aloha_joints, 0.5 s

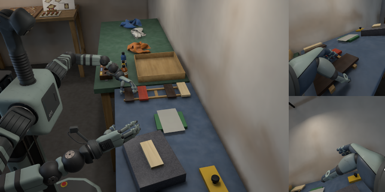R joints 142 91 40 123 -6 -3 -24, 504 -240 314, 36 92 -13, 87 -28 42, 81, tips 13 -10 103, 18 89 104, 3 90 105, -11 90 102. L joints 134 105 39 100 36 -31 -81, 420 383 31, 8 -66 -74, -97 14 -22, 73, tips 13 3 105, 18 -82 106, 3 -82 105, -10 -82 102. Torso joints 738. Base. Camera 633 -869 874, -7 82 -57, 100 6 -3
[2.341, 1.841, 0.676, 1.739, 0.636, -0.547, -1.409, 0.90, 0.013, 0.003, 0.105, 0.018, -0.082, 0.106, 0.003, -0.082, 0.105, -0.010, -0.082, 0.102, 2.480, 1.596, 0.706, 2.141, -0.099, -0.056, -0.415, 1.00, 0.013, -0.010, 0.103, 0.018, 0.089, 0.104, 0.003, 0.090, 0.105, -0.011, 0.090, 0.102, 0.738, 0.000, 0.000, 0.000]

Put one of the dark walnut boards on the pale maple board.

[2.342, 1.837, 0.648, 1.732, 0.610, -0.550, -1.414, 0.81, 0.014, -0.006, 0.105, 0.018, -0.082, 0.106, 0.003, -0.082, 0.105, -0.011, -0.075, 0.102, 2.480, 1.595, 0.706, 2.141, -0.100, -0.056, -0.414, 1.00, 0.013, -0.010, 0.103, 0.018, 0.089, 0.104, 0.003, 0.090, 0.105, -0.011, 0.090, 0.102, 0.738, 0.000, 0.000, 0.000]
